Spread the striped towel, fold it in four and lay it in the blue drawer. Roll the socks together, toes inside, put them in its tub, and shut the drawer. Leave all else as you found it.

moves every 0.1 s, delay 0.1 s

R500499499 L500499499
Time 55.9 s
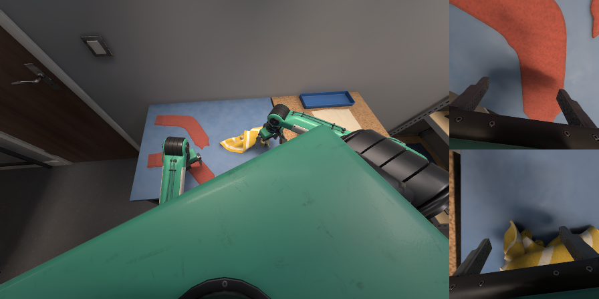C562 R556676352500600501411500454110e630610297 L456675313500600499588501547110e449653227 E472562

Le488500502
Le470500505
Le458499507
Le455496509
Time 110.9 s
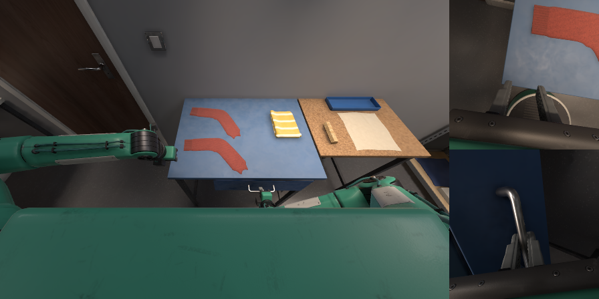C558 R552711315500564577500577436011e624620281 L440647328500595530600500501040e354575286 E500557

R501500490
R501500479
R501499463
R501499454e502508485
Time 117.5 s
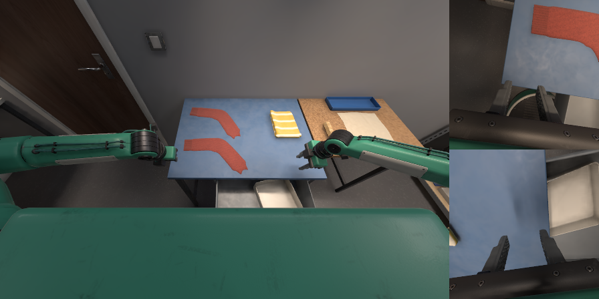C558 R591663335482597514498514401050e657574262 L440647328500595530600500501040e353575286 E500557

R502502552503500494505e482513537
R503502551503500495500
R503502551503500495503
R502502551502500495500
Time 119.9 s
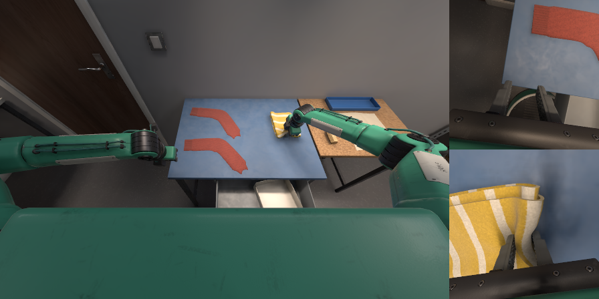C558 R595681392500597523501523403020e629592301 L440647328500595530600500501040e354575286 E500557

R501508502498500500490
R501509502498500500491
R501509501499500500492
R501509500499500500492
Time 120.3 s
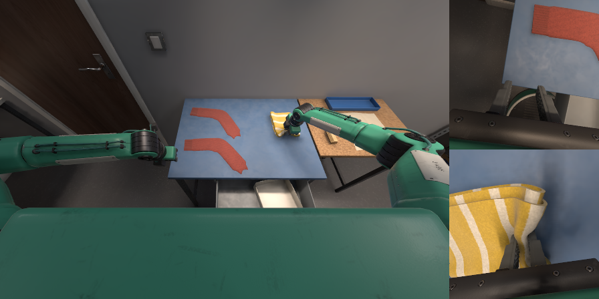C558 R595681394499597523501523403015e628592302 L440647328500595530600500501040e354575287 E500557

R501509499499500500492
R501509499499500500492
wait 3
R501487503496500500500
R500465507493501499500e497481511
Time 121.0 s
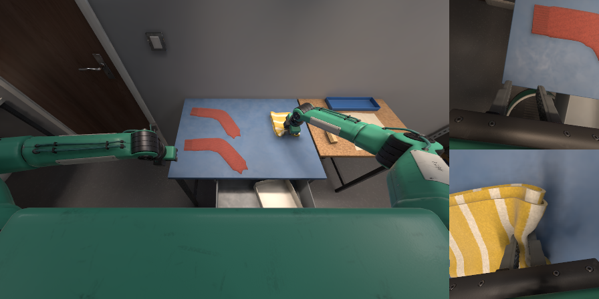C558 R595680394499597522501522403014e628591303 L440647328500595530600500501040e354575287 E500557

R498449509493501499493e497475514
R494443504493501500493e499475510
R488445494495501500494e502478507
R481449487496501500500e504480503
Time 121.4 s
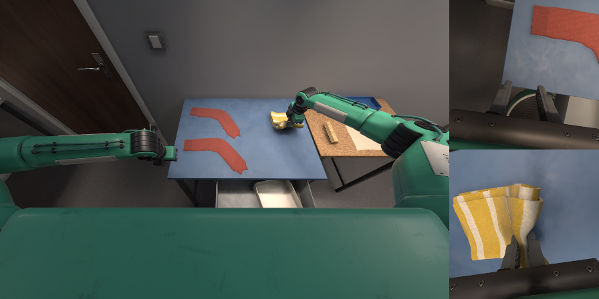C558 R593663395500599514500514401012e627583305 L440647327500595530600500501040e353575285 E500557

R476456479e506483500
R472461474
R469467469
R468471465499500500500
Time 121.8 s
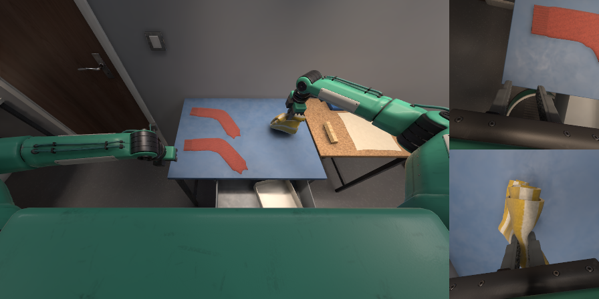C558 R582642387500599511499511401013e632574303 L440647327500595530600500501040e353575285 E500557

R468478461
R469485457498500500500
R470492453497500500500
R470497452497500500500e502500498
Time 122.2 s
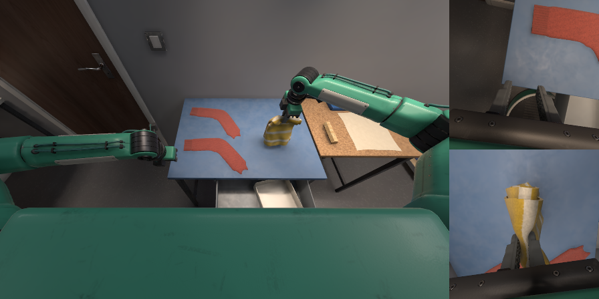C558 R570634372500600510500510400013e635573302 L440647327500595530600500501040e353575285 E500557

R471499451497500500500e501500499
R471499451497500501500e500501500
R471500451497500501500
R471500451497500500500
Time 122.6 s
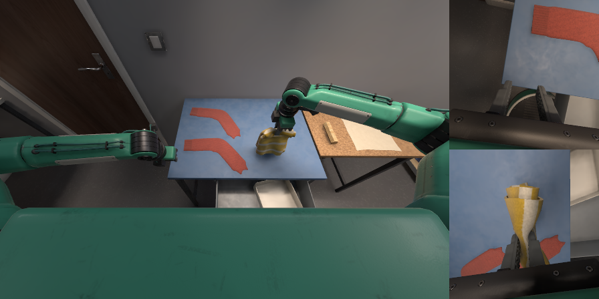C558 R556633350500600506500506400013e635573301 L440647327500595530600500501040e353575286 E500557

R471500451497500500500
R471500451
R470502452498500500500
R470505453497500500500
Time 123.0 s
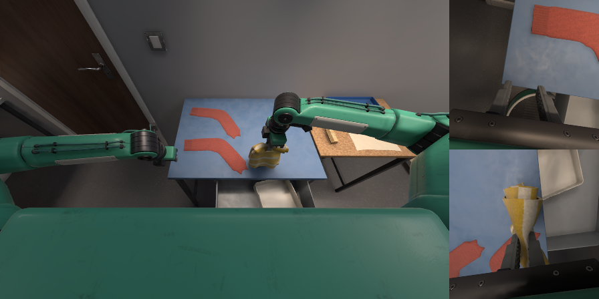C558 R545633332500600503500503400012e633576303 L440647327500595530600500501040e353575286 E500557

R468510456
R466516459e472519518
R466523463e468524517
R468528468e468526514
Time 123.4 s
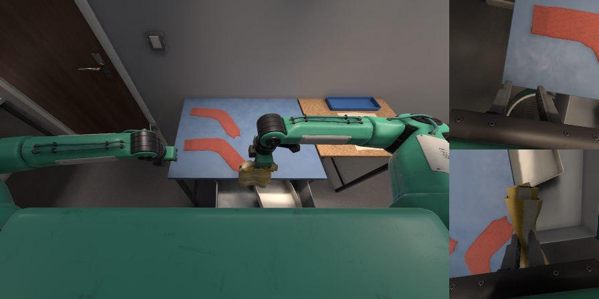C558 R529639312501600501500501400012e619585312 L440647327500595530600500501040e354575286 E500557

R472536473500500501500
R478542480502500501500
R486548486503500501500
R493551493504500501500
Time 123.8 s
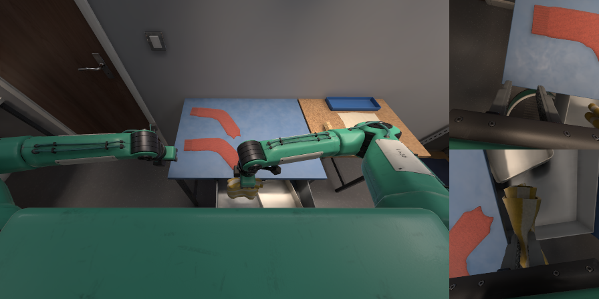C558 R518656302500600502500502400012e609599313 L440647327500595530600500501040e354575286 E500557

R498553497504500501500
R500553497504500500500
R501551491504500500500
R501549482503500501500e494524485
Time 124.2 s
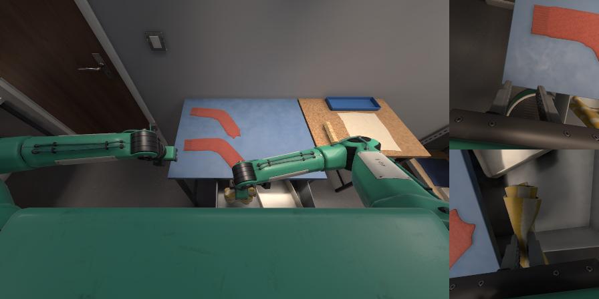C558 R517679301501600508500508400012e606610307 L440647327500595530600500501040e354575286 E500557

R500544473502500501500
R500540467
R501541465
R501543468
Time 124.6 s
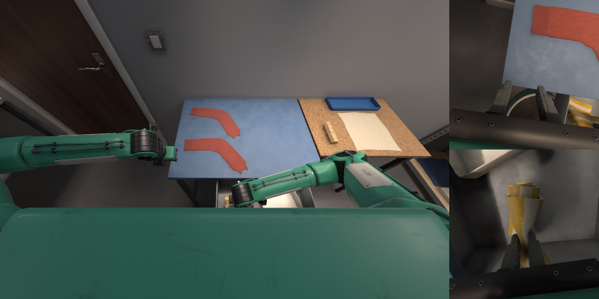C558 R517698289500600510500510400012e604621299 L440647327500595530600500501040e354575286 E500557

R500542473e491521483
R500539478e491517486
R500534484
R500529488
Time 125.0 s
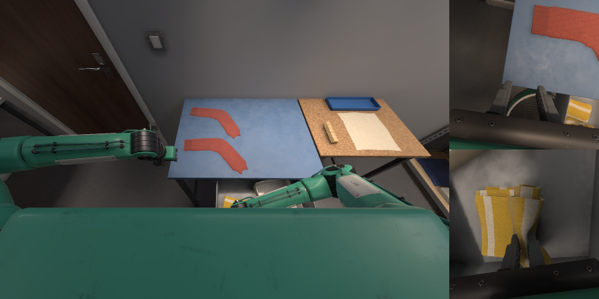C558 R517716278500600510500510400012e600629292 L440647328500595530600500501040e354575286 E500557

R501517494
R501506498
hold
hold
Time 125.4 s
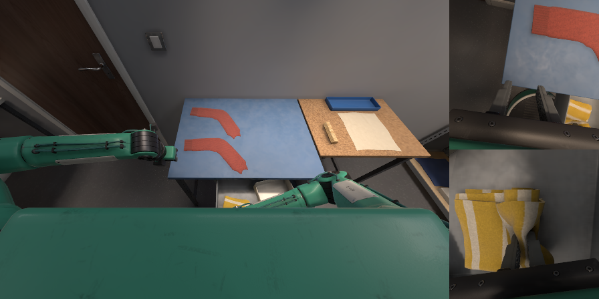C558 R517722276500600510500510400012e599631290 L440647328500595530600500501040e354575286 E500557

R501499497497500500515
R501498494495500500531
R501498493494500500500
R500494493494500500500
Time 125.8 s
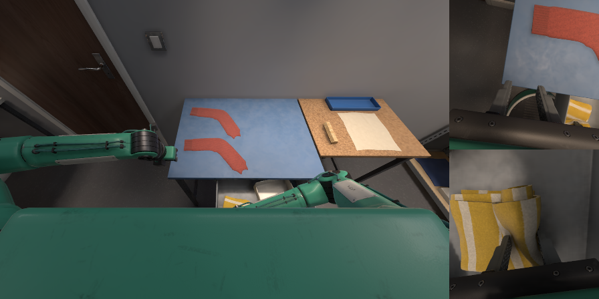C558 R517722274500600504500504400043e599631291 L440647328500595530600500501040e354575286 E500557

R501475493496500500500
R502456495498500500497e510486512
R503447501499499500500e511480517
R504447508499497500500e511477519
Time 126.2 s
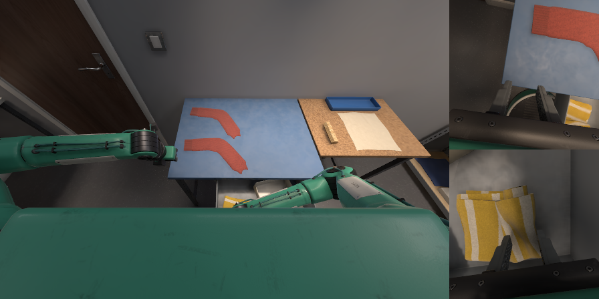C558 R517707273500600500500500400040e603625295 L440647328500595530600500501040e354575286 E500557

R506448516498496500500e512473520
R507451520498495499500e511471521
R508451522498495499500e511469520
R508450523498495500497e511467519
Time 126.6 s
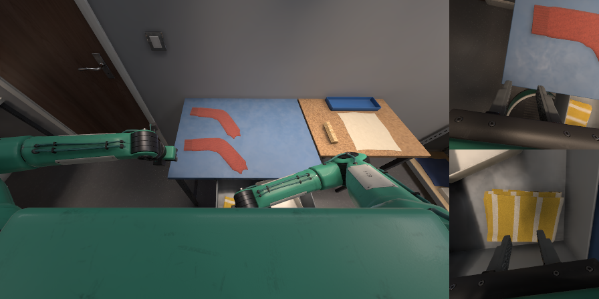C558 R520685281500600497507497400040e608614303 L440647328500595530600500501040e354575286 E500557

R508451523498495500500
R507454521499496499500
R504471513499497499500
R502489504
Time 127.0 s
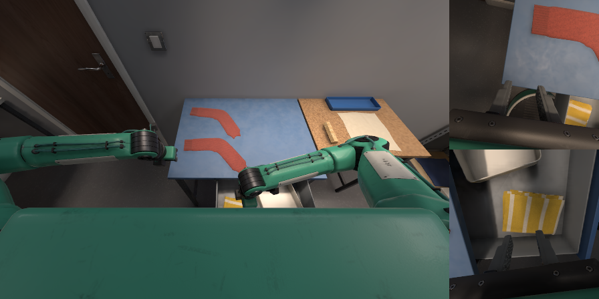C558 R522668289500600496512496401037e611604308 L440647327500595530600500501040e354575286 E500557

R501499499500500500500
hold
hold
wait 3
R501499500
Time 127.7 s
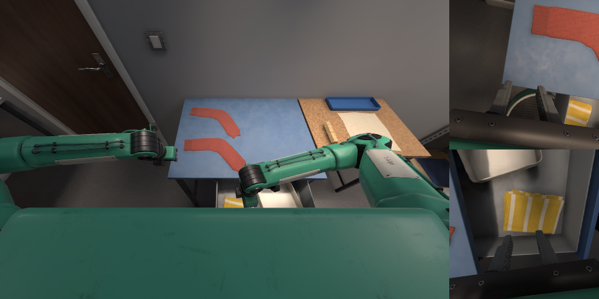C558 R522667289500600495513495401037e612602309 L440647327500595530600500501040e354575286 E500557

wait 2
R501500499
hold
R501500502 L501500502
R499500518500498500500 L502503521502501500500
R498501536500496500500 L503507541503501500500
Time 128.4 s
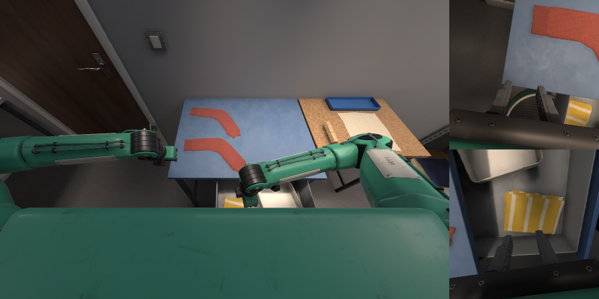C558 R522667291501600495513495401037e612601309 L440647329500595530600500500040e354575287 E500557

R497501546501496500500 L503510552504501500500
R498501546501496500500 L503510552504502500500e514503519
R498501545501496501500 L503509551505502500500e515501520
R498501544501495500500 L503509551505502500500
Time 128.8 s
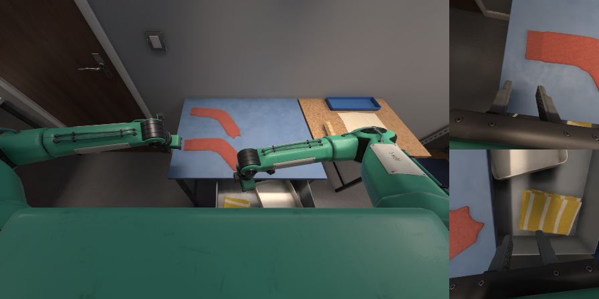C558 R521668310501600496519496402037e611595312 L441652350501594535600500498040e360577294 E500557

R498501545501495500500 L504509551505502499500
R497501545501496500500e491490510 L503509551504502499500
R497501546501496501500e489490510 L503510552504501500500
R497501545501496501500 L503509552505501500497
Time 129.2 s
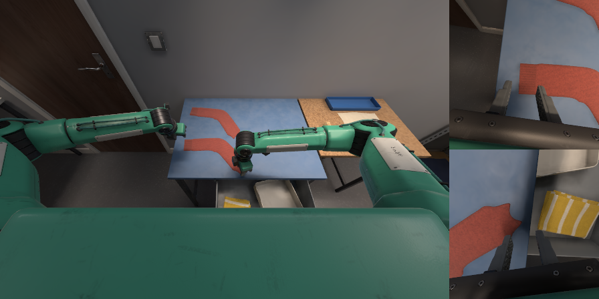C558 R520669330501600497526497403037e607591317 L442656373503592540600499495040e368579303 E500557

R498501546501496500500 L504509552505502500500e525507521
R497500545501495500500 L503508551505502500500e526506521
R497500545501495500500 L503508552505502500500e528508520
R498501545502496500500 L503509552505502500500e531509520
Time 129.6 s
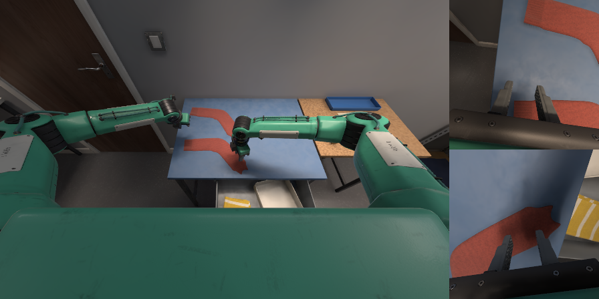C558 R519669349500600497532497405037e601589320 L444661395504589546600500493037e379582311 E500557

R498501545502496500500 L504509552505502500500e535509521
R498501545501496501500 L503508552505501500500e538510520
R497500545501496501500 L503508551505501499500e541511519
R497500545501496500500 L503509551505502499500
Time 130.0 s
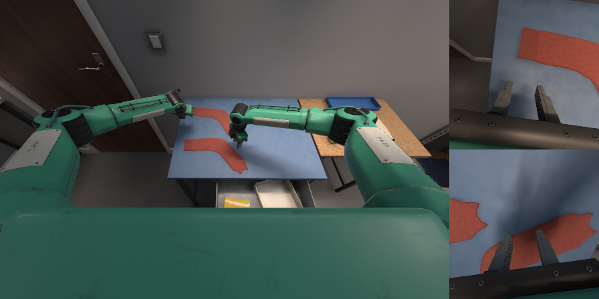C558 R518670369500600498538498407037e592588324 L445666417505586551600500491037e394586319 E500557

R497500542501496500500 L503508549505502500500
R497501540501496500500 L503507546504501500500
R499500527502497500500 L503504530503500500500
R500499510 L502501511502500501500
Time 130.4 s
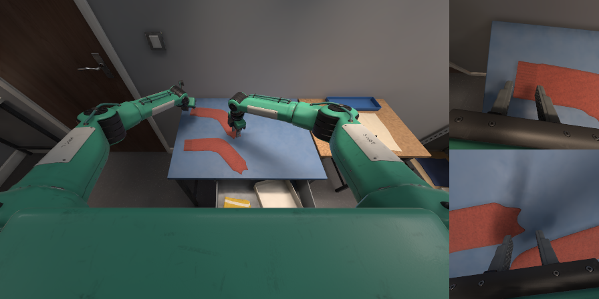C558 R516671387500600499543499410037e581589326 L446670438507583555599499488037e415591325 E500557

R501498500501500500500
hold
hold
hold
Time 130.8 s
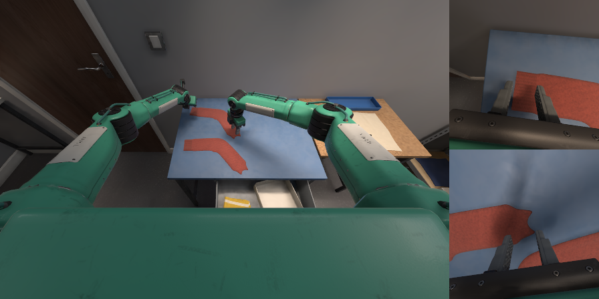C558 R517671388500600500544500410037e581589327 L446670439506583556599500488037e416591325 E500557

hold
L499498496
hold
hold
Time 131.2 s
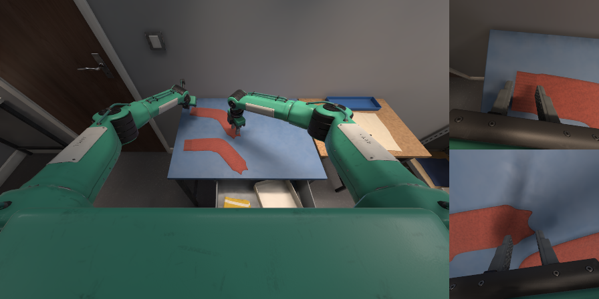C558 R516671388500600500544500410037e581589326 L445670439506583556599500488037e414591325 E500557

hold
R501502500 L501501497500500500503
R502517503 L500515492
R503531505 L499529488
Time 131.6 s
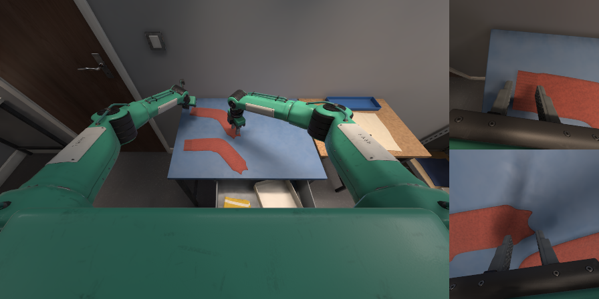C558 R517672389500600500544500410037e579590326 L445671439506583556599500488040e415592324 E500557

R502532503 L499530490
R501521501500500500491e485510498 L499520495501500500489
R500510500 L502508497
R500507499500500500490 L503503496500500500481
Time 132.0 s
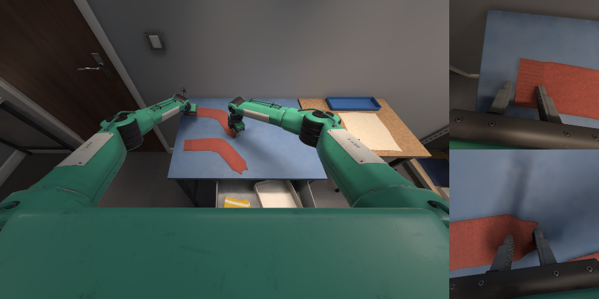C558 R517682391500600500544500410029e575594326 L445681436507582557599500488030e419598323 E500557

R500507500 L503503498
R500506501499500499490 L502503498499500500490
R500506501 L503503498
R500506501499500500495 L502503498499500501495
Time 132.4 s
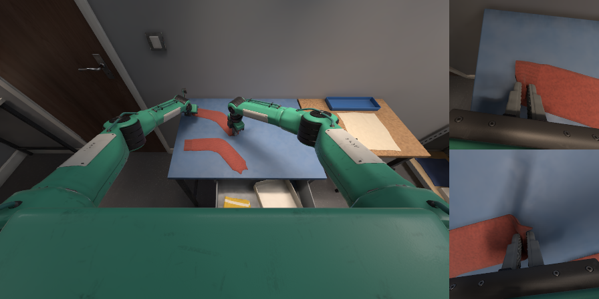C558 R516682393500600501544501410008e573594327 L446681437507582557599499488009e419598324 E500557

R499506501 L503502497
R500506501 L503502497
hold
L502502498
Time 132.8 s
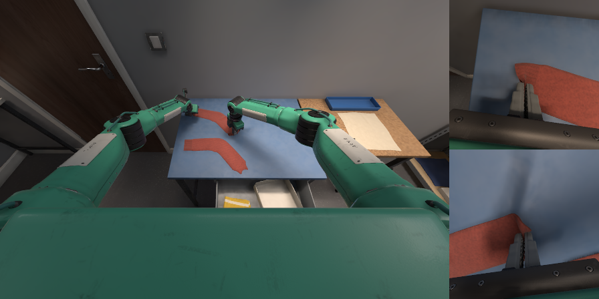C558 R516682393499600500544501410004e572595327 L447681437507582556599500488003e420598324 E500557

R501506499500500499490
hold
hold
hold
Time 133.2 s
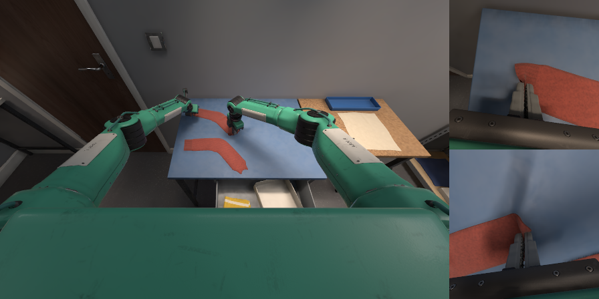C558 R516682394500600500544500410003e572594327 L447681437507582556599500488003e420598324 E500557

R499484494 L499481493e478486501
R497462489 L496459487e455472500
R495445487 L492445484e450466497
R496444482 L495445479499499500500e460470495
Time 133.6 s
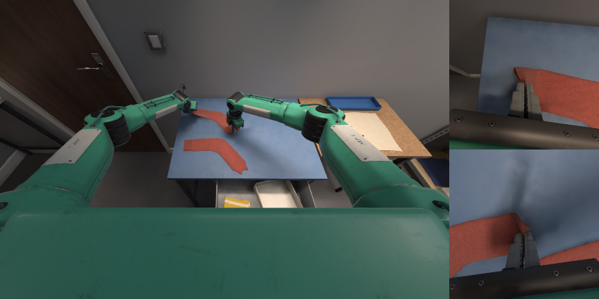C558 R515670389500600501544500410003e579588326 L446668432507582556599500488003e405588322 E500557

R503451475500498500500 L499451470497498500500e465473494
R511462468499496500500 L504461461494497500500e470477493
R518477462499495500500 L508477452491495500500e477484493
R522489457499494500500 L512489446489494500500e483491493
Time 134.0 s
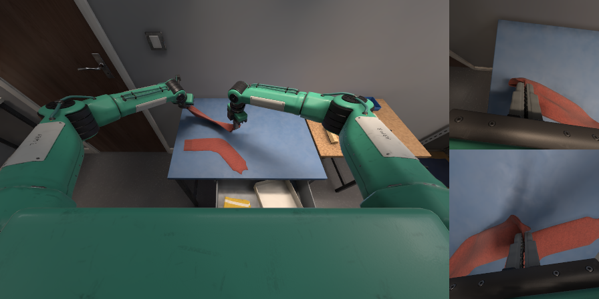C558 R518654377500600501548501412003e593580326 L447652417504586550600500493003e390578319 E500557

R524496455499493500500 L514496442488493500500e487493494
R525498454499493500500 L514498442487493501500
R522502455499493500500 L511502443488494501500
R516508457499494500500e525502486 L508507447490495500500
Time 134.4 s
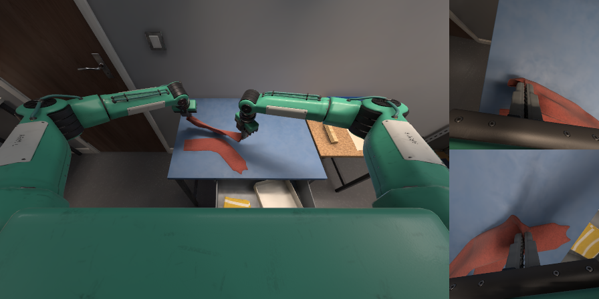C558 R527653359500600501557501418003e609579319 L453652394500593536600500502003e384576316 E500557

R506519462e512508491 L500519455493496500500
R496529467500499500500e503515494 L493529464
R491534472501499501500 L489535471499500498500
R490533476504499503500 L489533475500501495500
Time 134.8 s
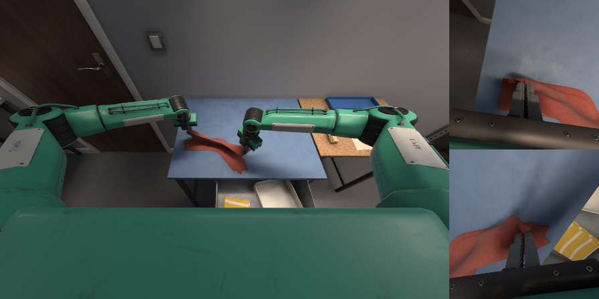C558 R527664345499600501559501419003e612585316 L451663378499595530600499505003e379581311 E500557

R491530479508500506500 L491530479500503491500
R492527481512500509500 L493527482501504486500e480512478
R493525483514500511500 L494525483501505483500
R495522485514500511514 L494522485501505484511
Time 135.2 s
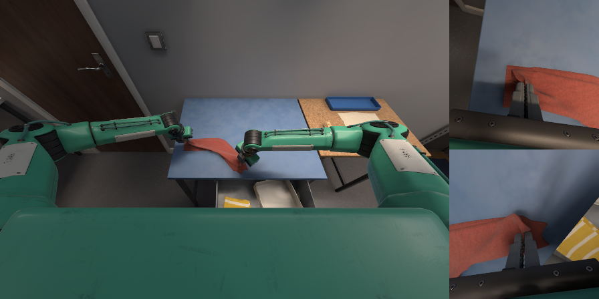C558 R524677337489598516558520421003e616594310 L448675371518594530598481500003e370587302 E500557

R498512488509500507510 L493512490500503489500
R502502492503500503520 L493502496500501496521
R504498494 L494497499
R506495493500500500519 L492495499500500500506
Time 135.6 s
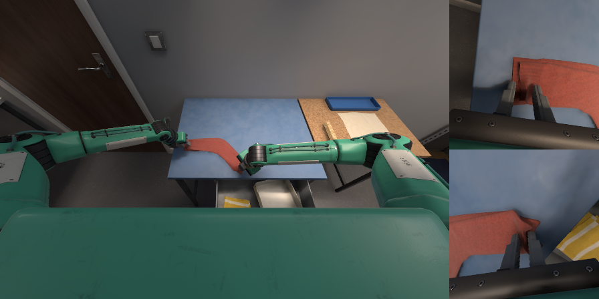C558 R524680334482596524556530423013e620598305 L445678368528591530596472497028e366588297 E500557

R511483486499500499500 L484483498500500501500
R514469481497500498500 L477469497500499503500
R512458484495500496500 L482457498500498506500
R506456492494500495500 L492456498500498508500e494476502
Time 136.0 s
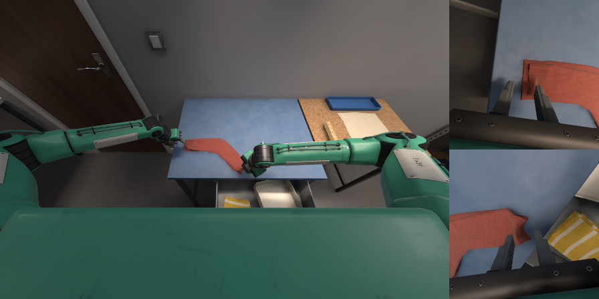C558 R528668328485597520557525422032e625591304 L437667368523592530597476499034e361581293 E500557

R502471498495500496500 L498471500500498506500e500484506
L500489500e502495504
R500499499 Le502501502
hold
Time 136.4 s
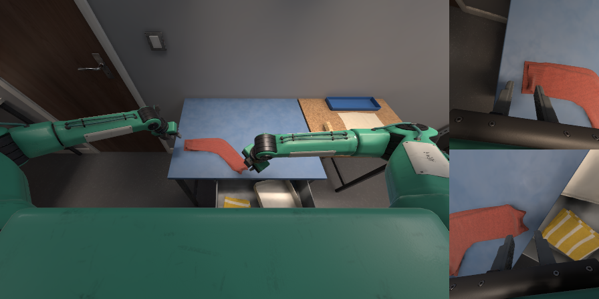C558 R529661327488598516558520421032e624587306 L436660368518593531598481500034e360577294 E500557

hold
hold
hold
L500499500
hold
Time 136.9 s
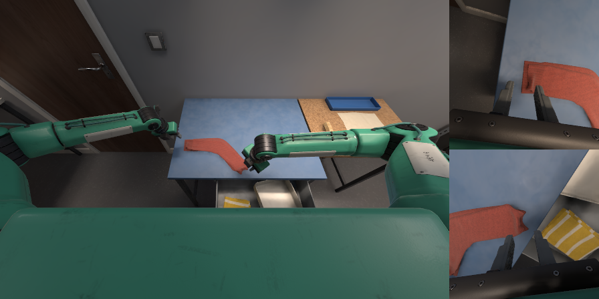C558 R529661327488598516558520421032e624587306 L436660368518593531598481500034e360577294 E500557

L501499500
hold
hold
R516500495502504501500 L521501490498507502503
R533501490503508501500 L542504481497514505504
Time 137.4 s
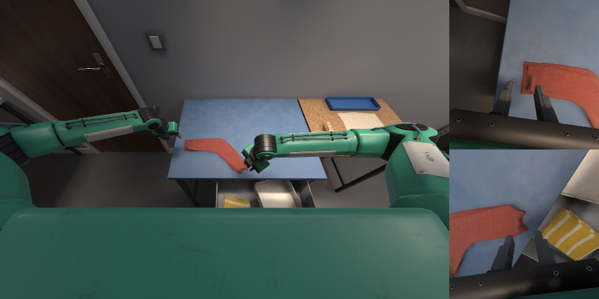C558 R529661327488598516558520421032e627587304 L437660368518594530598481500034e362578296 E500557

R542502488503511501500 L553505477497516506500
R542503488503511501503e531492468 L553505477497516506500e529506530
R539502488504511501500e530491467 L551505478497516505500e533505530
R538502488504511501500e529491464 L550505479497516505504e536506530
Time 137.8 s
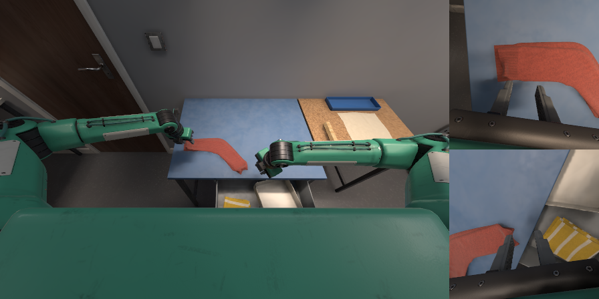C558 R546662322490597523544525414035e640584290 L459662359517596522597489477038e373581307 E500557

R538502488503510501500e527490463 L549505478496516506500
R539502488503510501500e525489462 L550505478496516506500
R540502488503511501500e523487462 L550505478497516505500
R539503488503511501500 L549505478497516505504
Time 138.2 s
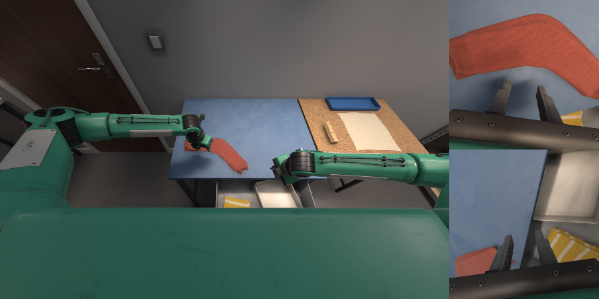C558 R560663318492596528532529410035e649581278 L477665351513598514591494458042e386582316 E500557

R538502488503511501500 L549504478497516505500
R538502488503511501503 L548504478497516505500
R539502488503511501500 L549505478497517505500e555504516
R539502488504510501500 L549505479497516505504e557504513
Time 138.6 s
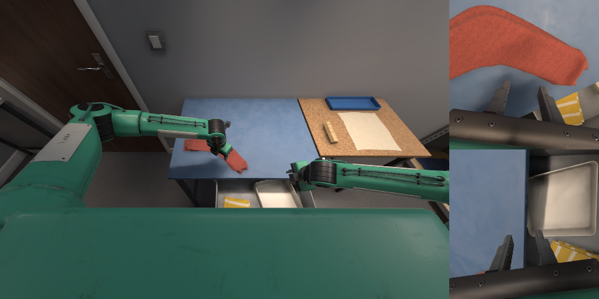C558 R579664313496594534514534407038e658572257 L501667341507600506576498435046e412586327 E500557

R539502488504510501500 L549504479497516505500e558506509
R536502488503510501500 L544504480497515505500e553506505
R522500492 L527502487498509503500e534502502
R507499497501502500500
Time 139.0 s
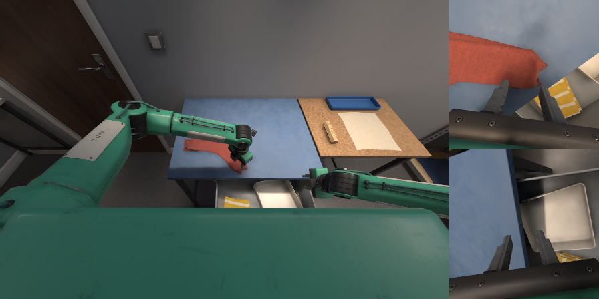C558 R595666308499592539500539408038e661565244 L521670333500600500560500420050e432588330 E500557

hold
L498500500
L500499499
hold
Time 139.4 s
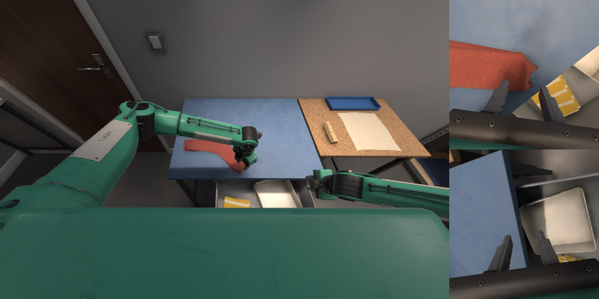C558 R596666308500592539500539408038e661565244 L522670333500600500560500420050e433588329 E500557

L499507500501501500500
L497522500502501501500
L496528500
L497521500
